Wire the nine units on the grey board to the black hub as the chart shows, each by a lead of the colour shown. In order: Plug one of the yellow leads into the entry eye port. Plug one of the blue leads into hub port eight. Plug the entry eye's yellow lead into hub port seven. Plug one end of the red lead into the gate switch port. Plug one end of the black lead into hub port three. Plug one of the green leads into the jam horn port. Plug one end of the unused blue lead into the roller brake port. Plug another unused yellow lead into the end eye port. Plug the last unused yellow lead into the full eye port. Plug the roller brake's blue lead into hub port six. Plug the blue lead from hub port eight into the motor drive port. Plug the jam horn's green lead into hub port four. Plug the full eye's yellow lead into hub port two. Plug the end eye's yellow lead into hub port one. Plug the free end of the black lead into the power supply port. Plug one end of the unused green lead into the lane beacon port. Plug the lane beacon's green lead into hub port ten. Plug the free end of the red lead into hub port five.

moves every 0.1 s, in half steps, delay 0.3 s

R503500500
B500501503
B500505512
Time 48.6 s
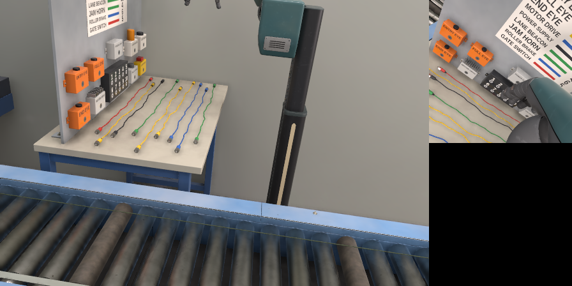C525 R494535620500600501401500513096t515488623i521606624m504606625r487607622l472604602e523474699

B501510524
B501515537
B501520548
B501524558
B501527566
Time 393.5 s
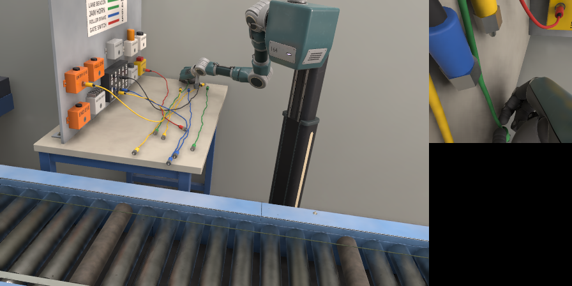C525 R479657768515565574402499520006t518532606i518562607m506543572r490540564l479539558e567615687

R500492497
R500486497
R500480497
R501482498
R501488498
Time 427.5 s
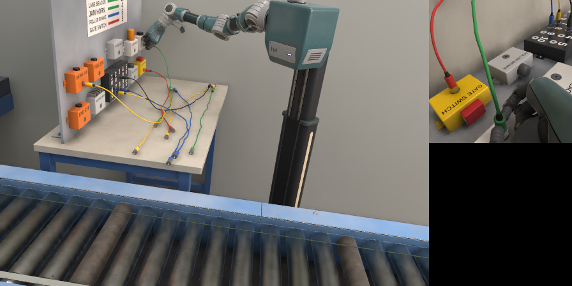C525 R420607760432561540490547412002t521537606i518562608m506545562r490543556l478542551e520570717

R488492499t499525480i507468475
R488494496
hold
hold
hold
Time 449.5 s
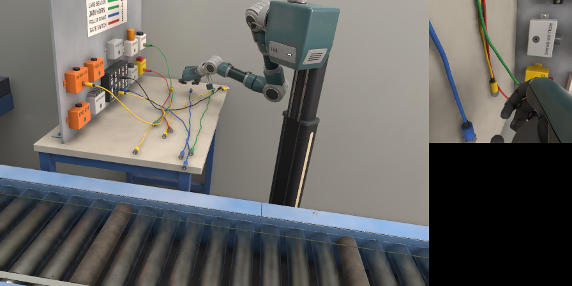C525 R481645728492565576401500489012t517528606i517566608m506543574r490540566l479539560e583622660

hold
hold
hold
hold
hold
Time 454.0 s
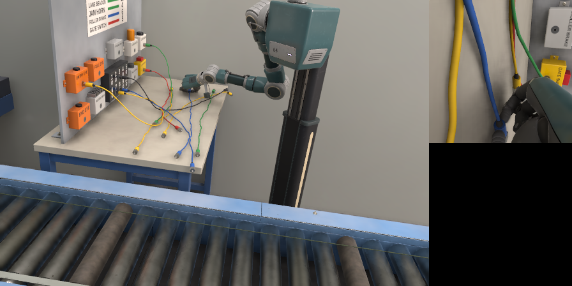C525 R482656731496565576400500495003t518533606i518559608m506544564r490542557l478541551e584620665

R497484498t501514492i503485490r500501500l500501500e505492519
R495464496500498500500t503523485i506477483m500500501r500501501e510480543
R486438495500488493500t504529478i507472476r500501500e513464575
R480426493501476486500i506472475m500501500
R470422490501468483500t504531477i507471474
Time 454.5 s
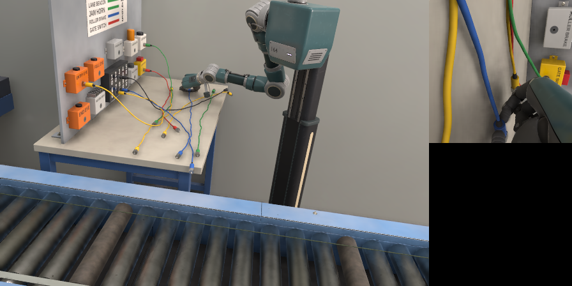C525 R481653731496565576400500495003t518533606i519559608m506544563r490542556l478542551e585618669

R464428488499466482500t504530477
R454434485498466483500m500500499e467446593
R448440483499466484500
R443450479500464487500
R443460479500464490500
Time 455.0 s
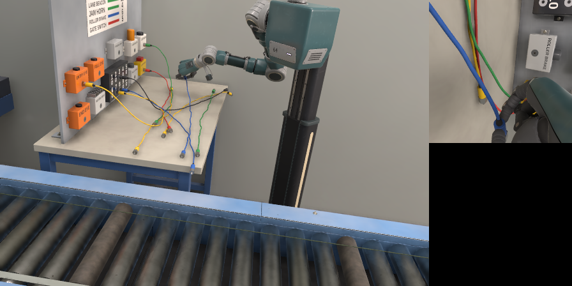C525 R473635728486566573406514469003t518535607i518560609m506545563r490543556l478542551e583604694

R443472479500464493500e451462548
R446480479502462494500e450482530
R447488480502462494500e453492519
R450496480504462495500e455486519
R455506480504462498500e459490514
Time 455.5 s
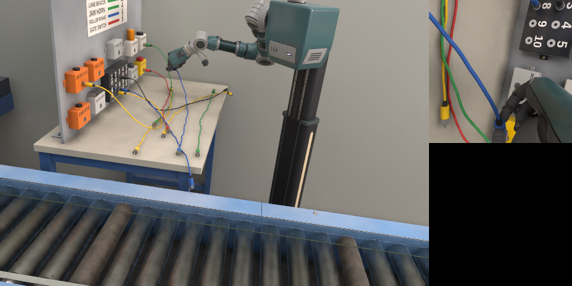C525 R458626723469568567423523441003t518535606i518560609m506545563r490543556l478542551e571593709

R458512483504462498500e463496509
R459516484504462498500e462492511
R460516487506462499500
R460516492506462499500
R461514495508462499500
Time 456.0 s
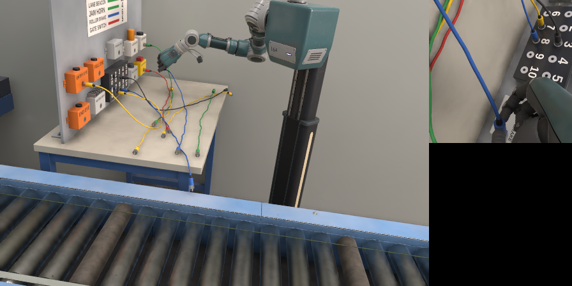C525 R445627718450566556447527420003t518535606i518560609m506545563r490543556l478542551e561591712

R460514497508462499500
R460512500507462500500
R456512502507464500500
R455510503509468502500i508469473
R462508501507480500500
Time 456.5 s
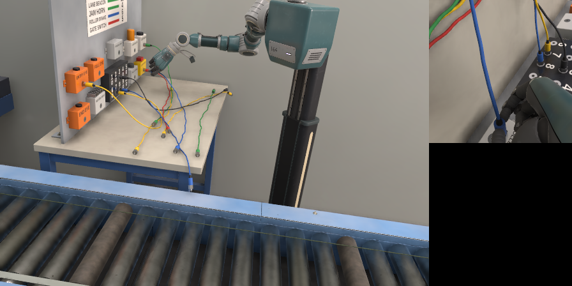C525 R433631717434564540477533409003t518535606i518560609m506545563r490543556l478542551e550586716

R472506501503492500500
R481502498
R488500499
hold
Rt504527478i508468472
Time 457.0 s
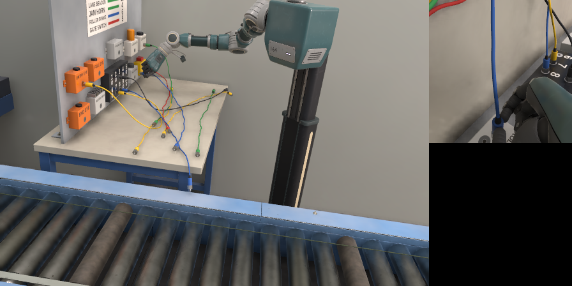C525 R424633718428562532491537408001t518536606i518560609m506545563r490543556l478542551e539585715

R501498498
hold
hold
hold
hold
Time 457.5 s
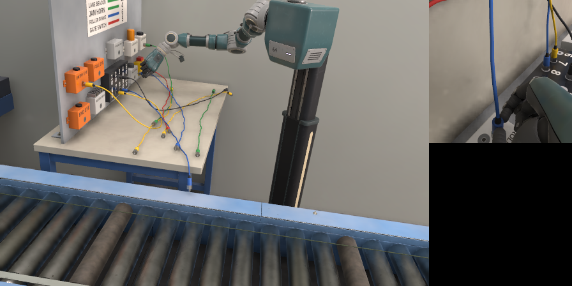C525 R423633718428562532490537408001t518536606i518560609m506545563r490543556l478542551e538585715

hold
hold
hold
hold
hold
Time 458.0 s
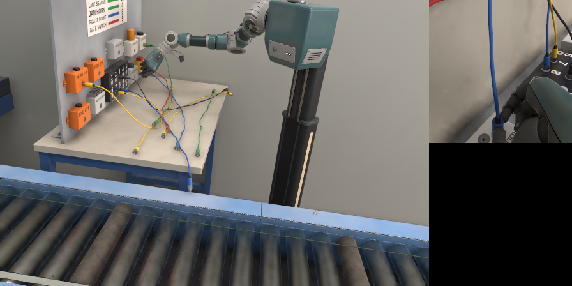C525 R423633718428562532490537408001t518536606i518560609m506545563r490543556l478542551e538585715

hold
hold
hold
hold
hold
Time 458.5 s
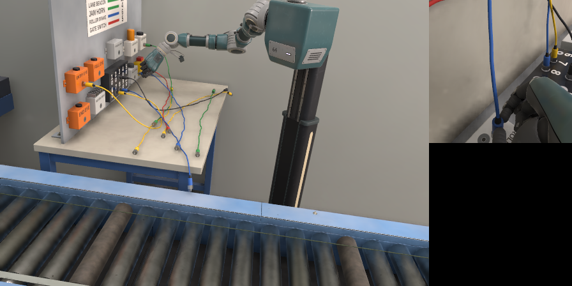C525 R423633718428562532490537408001t518536606i518560609m506545563r490543556l478542551e538585715

hold
hold
R514494498499502502500
R528488496499506502500t503527479i508468471
R540484498496518505500
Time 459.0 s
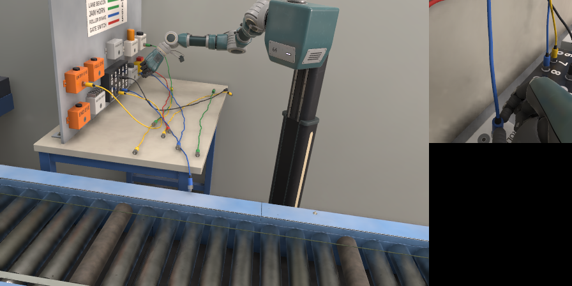C525 R423633718428562532490537408001t518536606i518560609m506545563r490543556l478542551e538585715

R542480497494530508500
R545482497491534508500
R542480497490536510500
R541482499492536511500
R543482500493536510500
